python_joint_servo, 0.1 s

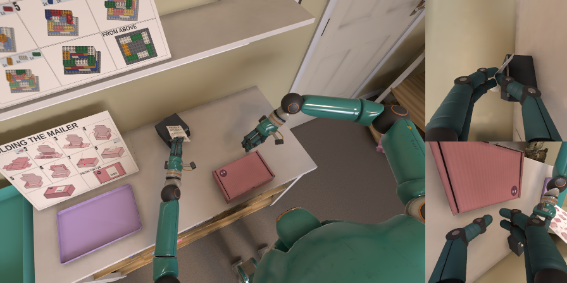R joints 77 55 -64 96 107 -60 -44, 480 -51 138, -3 60 -80, -4 80 60, 12, tips 0 -15 145, 12 14 147, -12 14 147. L joints 29 35 -21 88 71 -6 -31, 642 190 104, 89 -46 -4, -4 0 -100, 0, tips 0 5 143, 12 -3 145, -12 -4 146. Torso joints 474. Base. Camera 169 238 891, 45 -19 -87, -41 -91 -1
right.servo_j([1.337, 0.963, -1.117, 1.682, 1.861, -1.047, -0.761])
right.gripper.move(0.012)
right.move_thumb(0.000, -0.015, 0.145)
right.move_index(0.012, 0.014, 0.147)
right.move_middle(-0.012, 0.014, 0.147)
left.servo_j([0.506, 0.614, -0.369, 1.533, 1.235, -0.101, -0.542])
left.gripper.move(0.000)
left.move_thumb(0.000, 0.005, 0.143)
left.move_index(0.012, -0.003, 0.145)
left.move_middle(-0.012, -0.004, 0.146)
torso.move(0.474)
base.move(0.000, 0.000, 0.000)

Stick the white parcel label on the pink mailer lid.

right.servo_j([1.338, 0.963, -1.117, 1.683, 1.860, -1.046, -0.759])
right.move_thumb(0.000, -0.015, 0.146)
left.servo_j([0.397, 0.497, -0.161, 1.720, 1.021, -0.329, -0.452])
left.move_thumb(0.000, -0.006, 0.137)
left.move_index(0.012, 0.006, 0.141)
left.move_middle(-0.012, 0.005, 0.141)
